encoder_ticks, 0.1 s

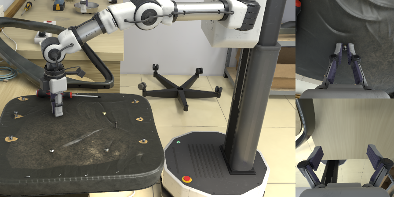R joints 127 0 67 0 -60 0, 679 -248 239, 0 0 -100, 0 -100 0, 96. L joints 99 17 34 -3 -64 -165, 718 441 90, 0 0 -100, -51 86 0, 12. Torso joints 599. Camera 516 1561 767, -8 -87 -49, -100 6 5
3490,2048,2808,2047,1368,2049,96,3177,2243,2435,2014,1317,173,12,599

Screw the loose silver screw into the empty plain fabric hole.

3489,2048,2807,2047,1367,2050,96,3172,2243,2429,2015,1313,309,27,598
